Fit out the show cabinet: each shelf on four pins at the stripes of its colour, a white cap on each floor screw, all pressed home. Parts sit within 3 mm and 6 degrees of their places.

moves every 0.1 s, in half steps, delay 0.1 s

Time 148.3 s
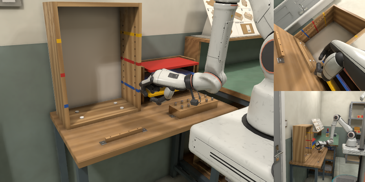C520 R516595489453575546420441515003t525549655i526584657m509561605r486557594l470555585e578464439

R601498519513500480500
R601502519514498478500
R599504518515498476500
R599508518514498473500
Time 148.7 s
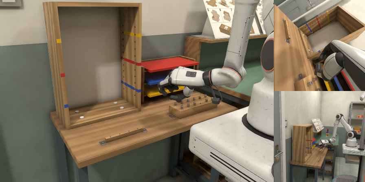C520 R538595493464576554413452508003t525549655i526584657m509561605r486557594l470555585e591460436

R589514516514498473500
R574520514514496473500
R551522509510496476500
R526522505508496482500
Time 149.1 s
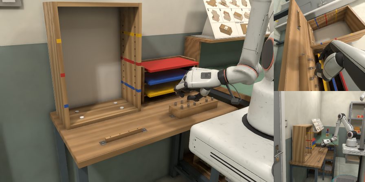C520 R558598497476575562405469501003t525549655i526584657m509561605r486557594l470555585e600459433

R511518500503498488500
R503514499
R500508500
hold
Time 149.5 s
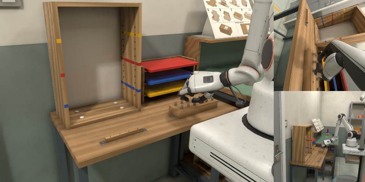C520 R562602497481575564403477498003t525549655i526584657m509561605r486557594l470555585e601460434

R499500497
hold
hold
hold
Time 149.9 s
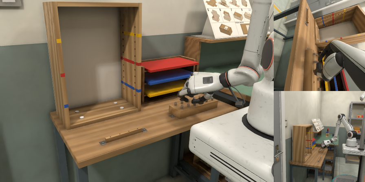C520 R562603497482575564403477499003t525549655i526584657m509561605r486557594l470555585e601460434

hold
hold
R498500499
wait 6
R500506500
R498514499503498499500
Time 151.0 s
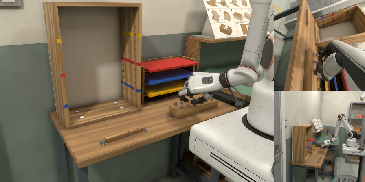C520 R561603497482575564403477499003t525549655i526584657m509561605r486557594l470555585e600460434

R498514499
R500510500
R501508498
R501504498
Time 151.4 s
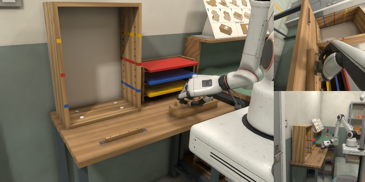C520 R561606498481574564403478498003t525549655i526584657m509561605r486557594l470555585e601463437

hold
hold
Rt499507500i500495500
hold
Rt500506500i501495500
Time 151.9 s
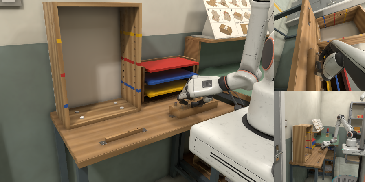C520 R561607498481574564403478498000t524552655i526582657m509561605r486557594l470555585e601463437

Rt500499500i500499500
Rt501500499i501498499m500500499r500500499l501500499
Ri500498499m500500497r500501497l501501497
Rm500500496r500501496
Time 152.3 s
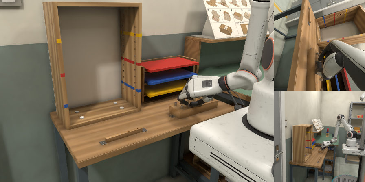C520 R561607498481574564403478498000t524553654i526581657m509561604r486557593l470555584e601463437

Rl500501497
Rm500500498r500500498
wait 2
R500498500m500500499
R500494500
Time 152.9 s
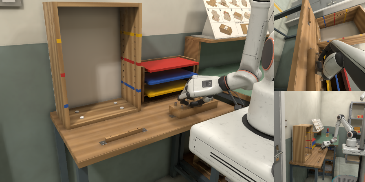C520 R561607498481574564403478498000t524553654i526580657m509562601r486557589l470557580e601463437

R501488498
R501482498t500501500
R498472499498502504500r500501499
R490464498496502509500
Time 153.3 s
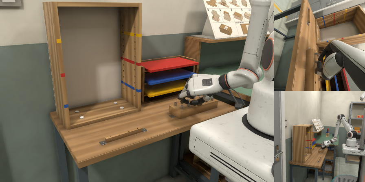C520 R561604498481574564403478498000t525553654i526580657m509562600r486557589l470557580e601462436

R470460494492502518500
R447458491490500528500
R426462486489500530500t500502499
R409466483489498530500
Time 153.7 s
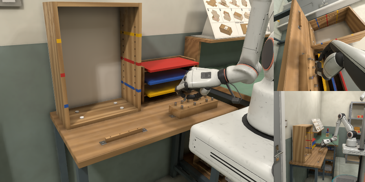C520 R554596496472575560406465500000t525553655i526580657m509562600r486558589l470557580e599458433

R403470482490498528500
R401472482488496528500
R400472479488496528500
R401474482491496527500
